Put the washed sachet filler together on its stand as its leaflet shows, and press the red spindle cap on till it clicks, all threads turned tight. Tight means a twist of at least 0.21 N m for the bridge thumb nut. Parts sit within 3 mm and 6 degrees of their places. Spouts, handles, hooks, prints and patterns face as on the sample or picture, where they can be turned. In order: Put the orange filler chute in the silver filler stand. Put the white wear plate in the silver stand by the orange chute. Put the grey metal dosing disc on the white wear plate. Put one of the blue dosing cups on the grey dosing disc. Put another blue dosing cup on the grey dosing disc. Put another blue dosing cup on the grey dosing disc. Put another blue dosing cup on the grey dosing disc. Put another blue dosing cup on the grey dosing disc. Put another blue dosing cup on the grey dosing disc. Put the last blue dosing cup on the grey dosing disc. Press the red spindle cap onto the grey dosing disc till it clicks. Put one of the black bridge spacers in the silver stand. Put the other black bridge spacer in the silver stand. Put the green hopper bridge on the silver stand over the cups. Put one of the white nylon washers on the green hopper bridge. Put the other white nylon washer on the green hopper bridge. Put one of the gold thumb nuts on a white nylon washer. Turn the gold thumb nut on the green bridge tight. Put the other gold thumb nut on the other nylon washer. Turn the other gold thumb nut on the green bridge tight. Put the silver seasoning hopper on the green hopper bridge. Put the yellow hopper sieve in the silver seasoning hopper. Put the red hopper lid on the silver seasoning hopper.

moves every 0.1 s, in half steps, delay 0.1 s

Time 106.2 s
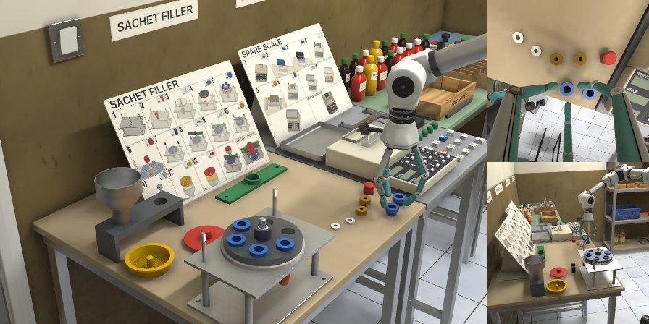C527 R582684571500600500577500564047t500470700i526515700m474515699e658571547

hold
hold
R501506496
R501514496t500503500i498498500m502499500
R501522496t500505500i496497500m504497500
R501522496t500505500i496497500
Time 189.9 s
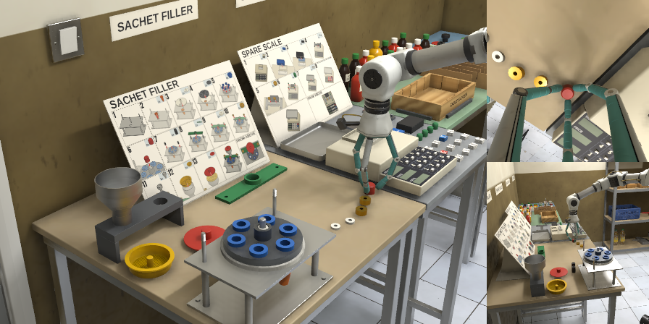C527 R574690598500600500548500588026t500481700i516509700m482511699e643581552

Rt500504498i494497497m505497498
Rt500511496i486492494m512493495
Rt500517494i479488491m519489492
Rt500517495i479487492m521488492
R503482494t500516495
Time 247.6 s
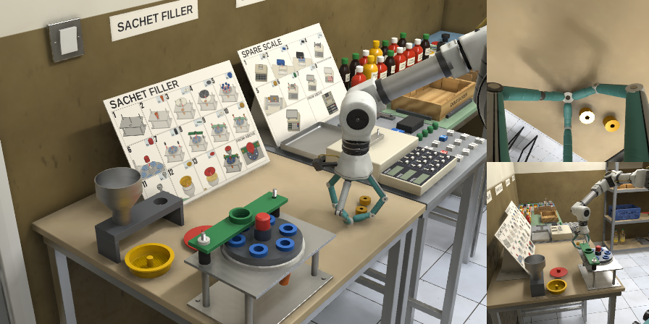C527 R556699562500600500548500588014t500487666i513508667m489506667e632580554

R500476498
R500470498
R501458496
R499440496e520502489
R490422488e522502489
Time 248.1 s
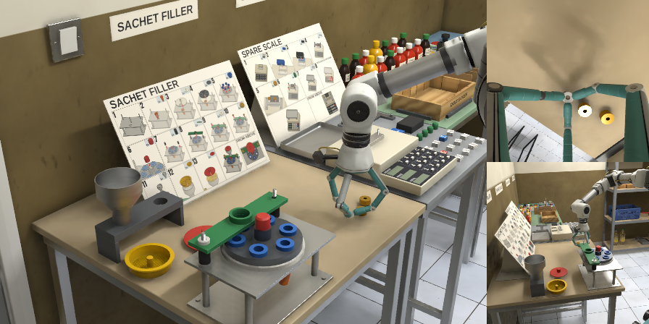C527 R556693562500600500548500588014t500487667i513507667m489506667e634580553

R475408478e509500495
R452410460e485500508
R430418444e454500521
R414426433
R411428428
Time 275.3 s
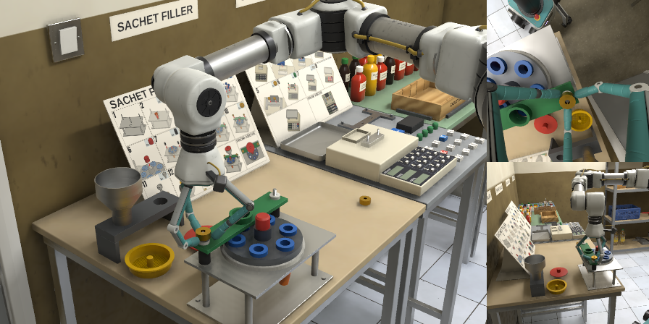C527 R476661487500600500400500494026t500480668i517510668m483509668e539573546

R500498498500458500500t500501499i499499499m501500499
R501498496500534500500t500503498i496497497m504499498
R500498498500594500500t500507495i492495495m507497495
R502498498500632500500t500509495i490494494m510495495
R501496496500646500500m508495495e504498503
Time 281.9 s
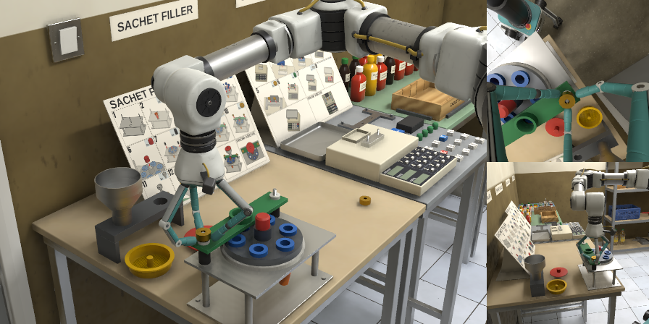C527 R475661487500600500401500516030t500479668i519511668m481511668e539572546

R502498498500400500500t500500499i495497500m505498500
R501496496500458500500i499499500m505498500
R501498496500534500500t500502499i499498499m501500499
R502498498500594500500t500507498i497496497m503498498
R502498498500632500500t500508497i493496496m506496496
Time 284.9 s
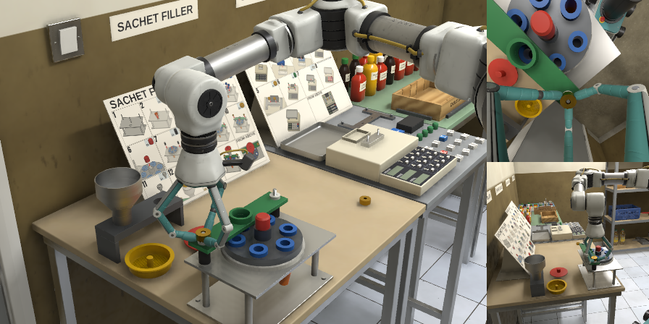C527 R476661487500600500452500412021t500483667i514510667m487509667e540572546

Rt500506497i492496496m507494496
Rt500505498i494497497m505494497
hold
hold
R500496498500498500500t500503498i497498498m503497498
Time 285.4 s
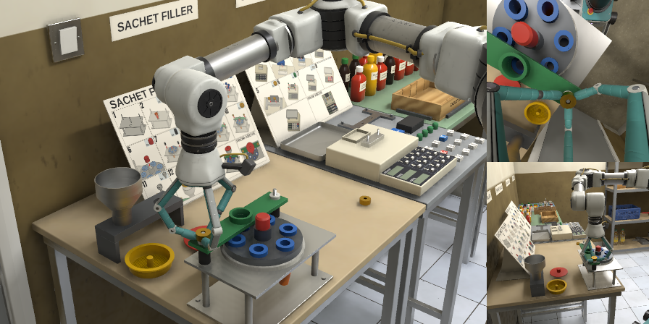C527 R476661487500600500439500420021t500483667i514511668m486509667e540572546

R500496498500488500500t500500499i499500500m501500500
R502496498500448500500t500499500i501500500m499501500
R502498498500402500500t500499500i501501500m499501500
R502498498500368500500t500498500i502501500m498501500e504498503
R502498498500354500500t500497500m498501500
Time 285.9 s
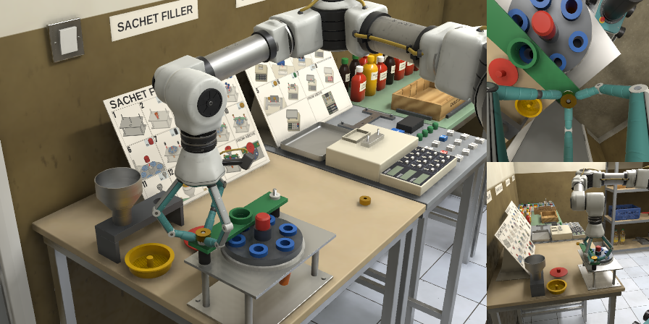C527 R476661487500600500470500404026t500481667i516513668m485510668e540572546

R500498498500350500500t500497500i503501500m497502500
R503498496500348500500
R503498496500348500500i501500500m498501500
R503498496500348500500i501499499e500500500
R500498498500350500500
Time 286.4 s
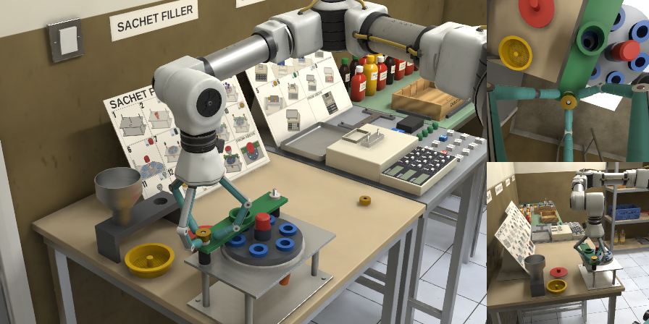C527 R476661487500600500572500430032t500478667i519513668m481512668e540572546

R500496498500350500500i501499499
R500496498500350502500i500499500
R503498496500350502500m499499499
R503498496500350500500e504502503
R503498496500350500500
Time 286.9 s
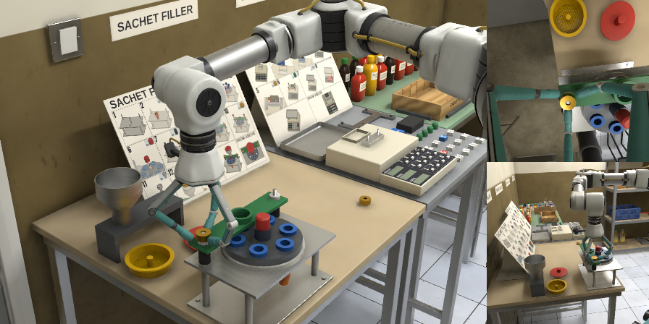C527 R475661487500600500595500532032t500478667i520512667m480512667e540573546

R500496498500348500500
R502498498500348500500e504500503
R502498498500350500500
R503498496500350500500
R501496496500350500500e504502503
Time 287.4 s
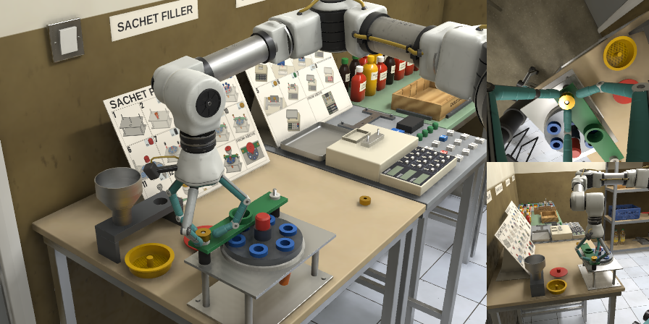C527 R476661487500600500514500599032t500478667i520512667m480511667e539573546

R502496498500348500500
R502498498500350500500
R502498498500350500500e504500503
R501498496500350500500
R501498496500348500500t500502500i498498500m502499500
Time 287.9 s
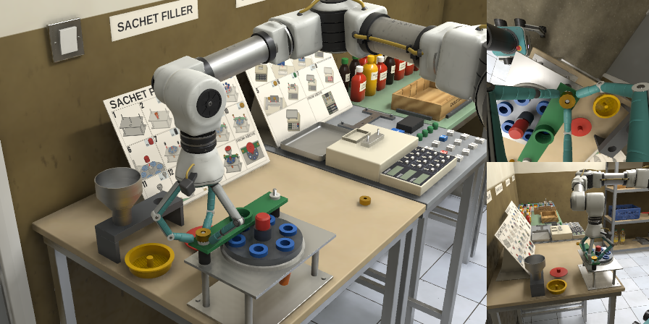C527 R476661488500600500418500557032t500478667i520512667m480511667e539573546

R503496496500348500500t500505500i496497500m504498500e504498503
R502498498500358500500i496497500
R502496498500400500500t500499500i496498500m504498500
R500498498500456500500t500498500i500500499m504498501
R502498498500530500500i501500500m504498501
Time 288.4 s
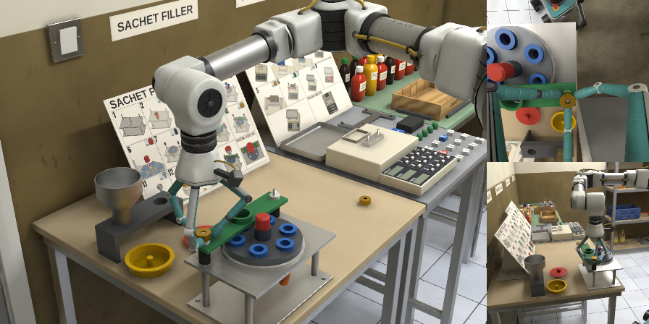C527 R475661487500600500406500465025t500480667i516510668m485509667e540572546

R502498498500586500500i500499500m501500500
R503498496500620500500t500507497i492495496m506496496e504502503
R503498496500632500500t500512494i486492492m511492492
R503498496500636500500t500515491i482490489m516489488
R503496496500636500500t500513492i485491491m515490490e504498503
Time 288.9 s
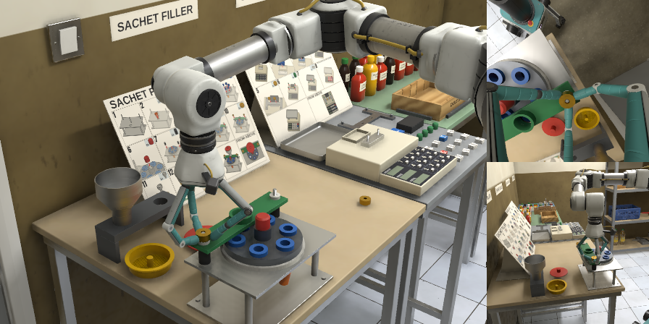C527 R475661487500600500405500530020t500482666i514509666m487509667e539573546

R503496496500636500500t500513492i485490491m516489490
R501496496500636500500t500515492i484489490m517488489
R501496496500636500500t500514493i485489491m516489490
R501496496502638500500t500514492i484489490m517488489
R501496496502638500500t500515491i483488489m518487488
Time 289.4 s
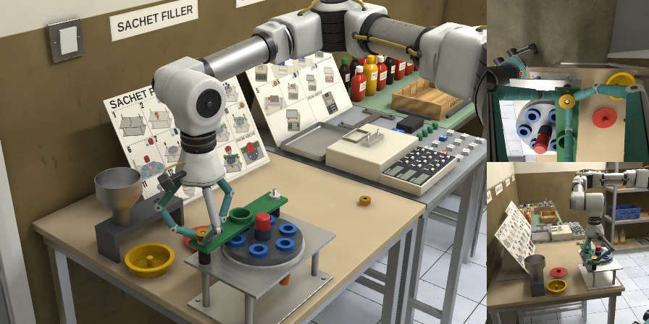C527 R476661488500600500474501597020t500482666i513509666m488509666e540573546

R499496496502636500500e500492500
R499496496500636500500
R498494498500630500500
R498494498500592500500
R496494497500550500500
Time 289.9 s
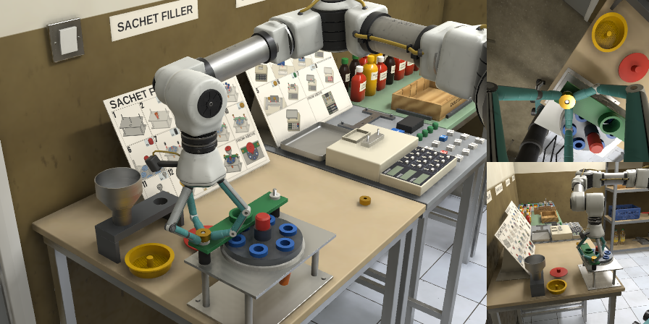C527 R476661487500600500566500576019t500482665i513509666m488509666e540572546

hold
hold
hold
hold
R496494497502534500500
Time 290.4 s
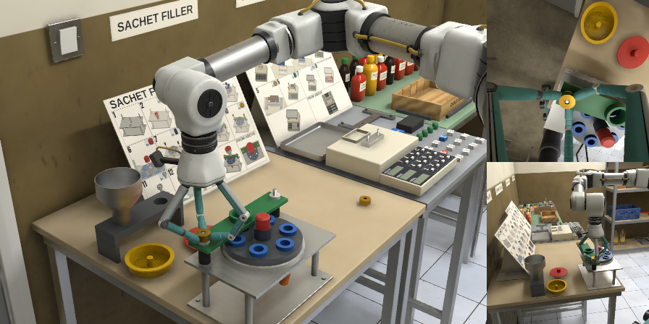C527 R476661487500600500575500566019t500482665i513509666m488509666e540573546

R496494497502568500500
R496494497500596500500
R496494497500598500500e504498503
R496494499500572500500
hold
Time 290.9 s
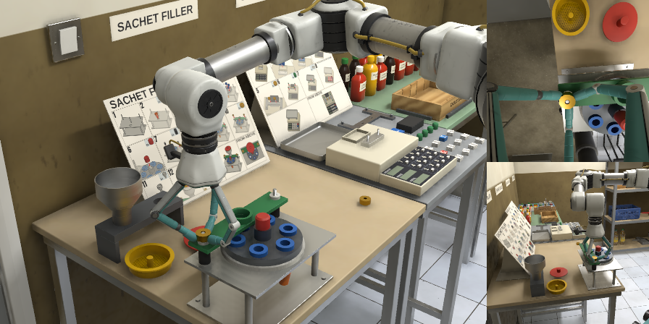C527 R476661487500600500599500516019t500482665i513509666m488510666e540573546

R496494499500514500500
hold
hold
hold
R496494499500534500500
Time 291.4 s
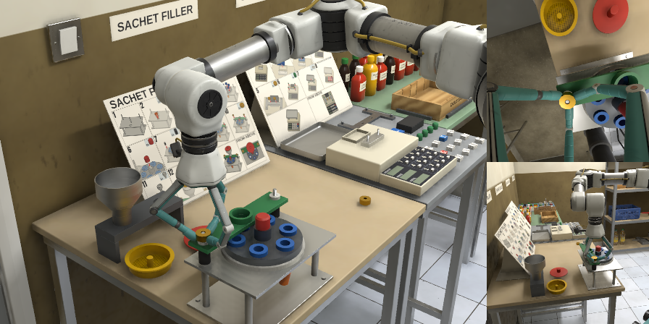C527 R476661487500600500600500509019t500483665i513509666m488510666e540573546

R496494499500570500500
R496494499500596500500
R498494502500600500500e504496503
R498494502500572500500m516485489
R498494502500540500500
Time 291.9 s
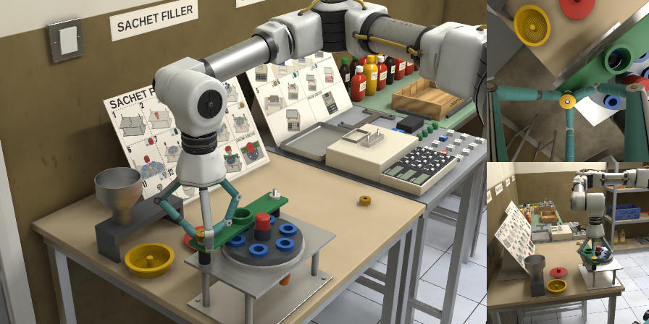C527 R476661487500600500591500459020t500482665i514508666m489511666e540573546

hold
Ri480490488m514484489
hold
hold
R497496504500540500500i480491488m514483488
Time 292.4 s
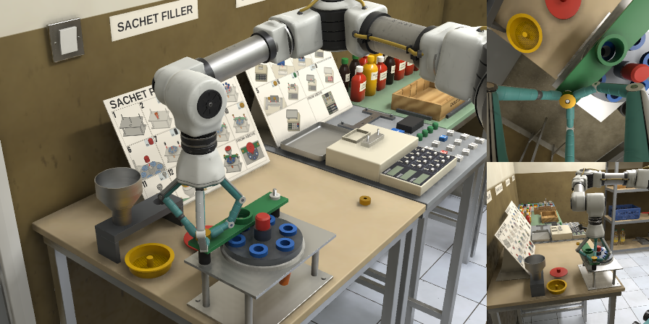C527 R476661487500600500586499449020t500482665i515507666m490511666e540572546

R497496504500572500500
R497494504500570500500
R499494504
hold
Ri478493488m513481488
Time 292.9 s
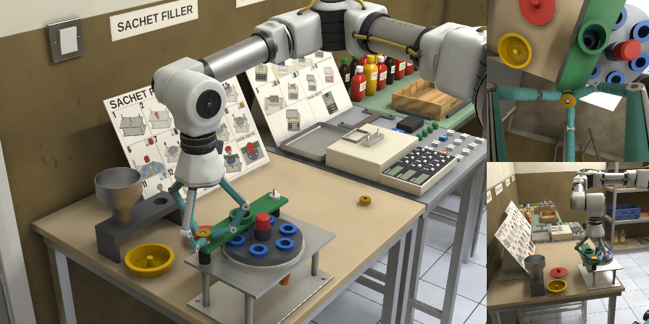C527 R476661487500600500565499424020t500482665i516507666m491512666e540573546

hold
hold
R499496504500522502500m512480488
R499496504500538502500
R499494504500538502500
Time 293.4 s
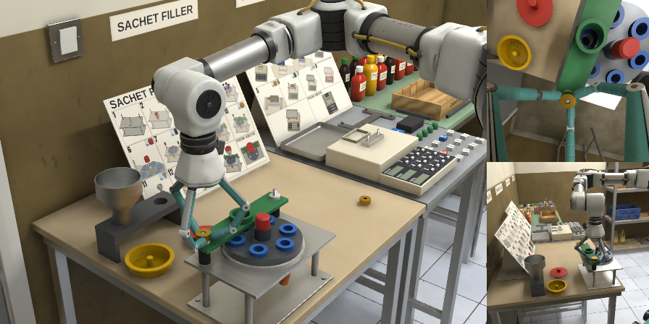C527 R476661487500600500560500420020t500482665i515507666m491512666e540573546

Ri478494488m512479488
R502494502500510500500
hold
Ri477495488m511478488
hold
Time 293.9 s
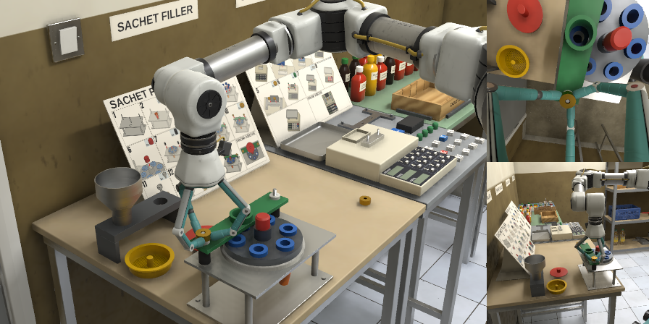C527 R476661487500600500550500413020t500482665i516507666m491512666e540573546

Rt500508496i488497495m507491495
Rt500501500i500499500m501500500
Rt500499500i500500501m499500500
R502496502t500498500i500501500m498499500
Rt500498499i501501499m498499499
Rt500497500i502501499
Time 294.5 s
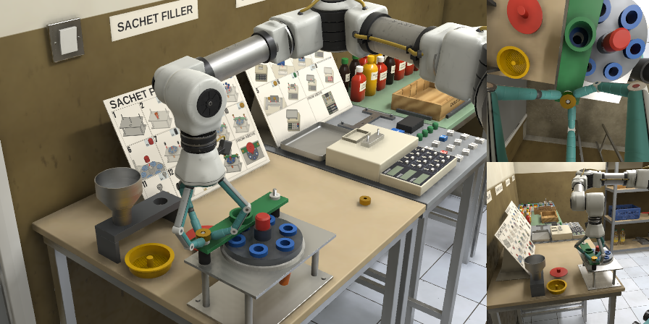C527 R476661487500600500549500413025t500480666i517508668m489515668e540573546

Rt500496501i504503500m492500499
Rt500498501m491499499
Rt500499501i502503500m491498500
Rm497498501
hold
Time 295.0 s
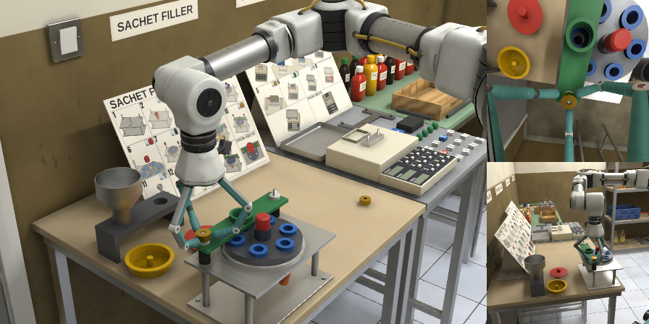C527 R475661487500600500549500413035t500476667i521511667m479514667e540573546

Ri500500501
R502486498
R502464498m501500500
R511448508500494500500t500497501i502501500m498501500
R527448523502484500500m498501500
R549460547500468500500t500498500e563484535
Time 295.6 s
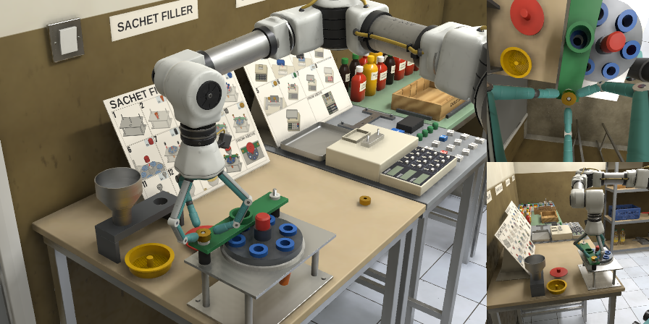C527 R476657488500600499550500413036t500476667i521512668m479513667e541571547

R570478568500454500500
R585492585500444500500
R594500591500440500500
R596502593500438500500
R594502593500438498500
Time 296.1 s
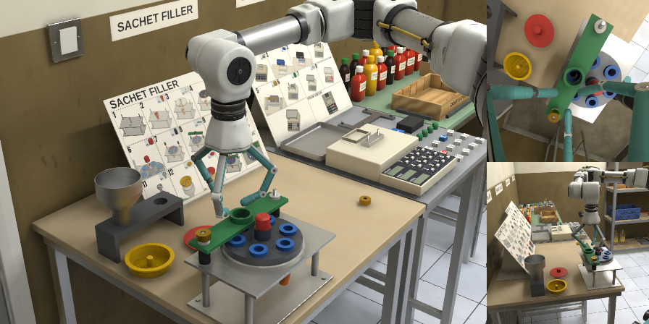C527 R490652502499600499575500433040t500474667i523513668m477513668e560570556

R594504595502436498500
R594506593502436498500
R594510593502436500500
R594516593500438500500
R592522592500438500500
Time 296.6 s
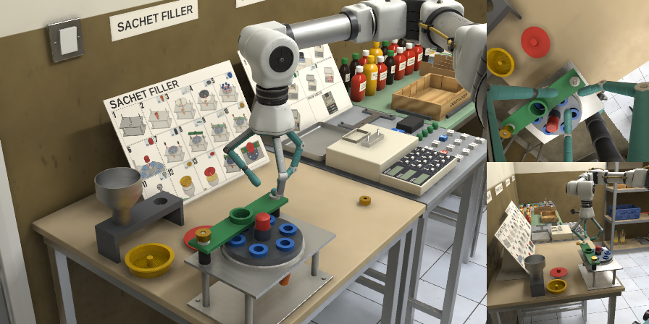C527 R509654523500600499597500474040t500474667i523513668m477513668e588574562

R590530590500440498500
R589538588502440498500
R589544588502440500500
R589546588502440500500
R589548586500442500500
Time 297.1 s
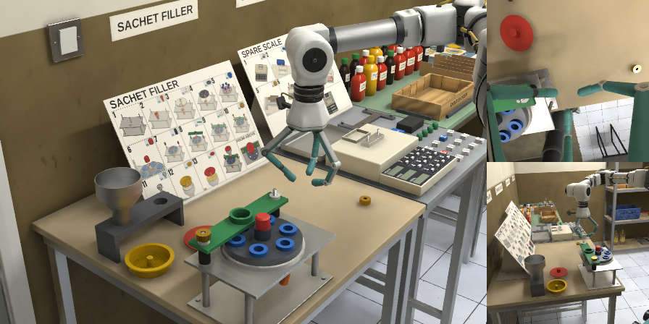C527 R528661542500600500598500518040t500474667i523513668m477513668e614576560

R587550585500442500500
R587550587500442500500
R587550587502442500500
R587548585502442500500
R587550585502442500500
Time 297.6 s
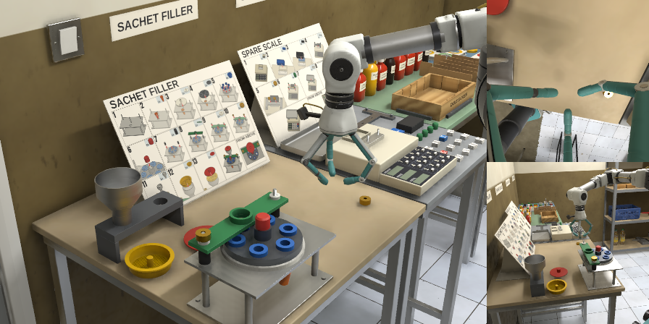C527 R547672562500600499582500557040t500474667i523513668m477513668e632575554

R587550585502440500500
R582552583502444500500
R575558573500450500500
R556562554500462500500
R533564532
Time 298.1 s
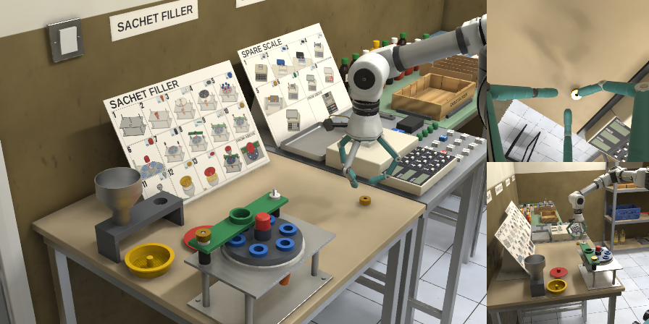C527 R565684580500600500552500585040t500474667i523513668m477513668e640573550

R512552510502490500500
R504530501
Re512554492
hold
hold
